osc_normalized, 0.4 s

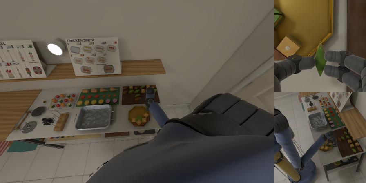R 493 -371 70, 0 0 -100, 82 -57 0, 15, tips 0 -21 159, 15 16 160, -15 18 160. Base. Head -29 52. Camera 119 -42 949, 54 -30 -78, -48 -88 0

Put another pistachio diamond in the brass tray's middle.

[-0.170, 0.289, 0.000, -0.013, 0.010, -0.205, 0.99, 0.000, 0.000, 0.000, 0.000, 0.000, 0.000, 0.000, 0.000, 0.000, 0.000, 0.000, 0.000, 0.000, 0.000]
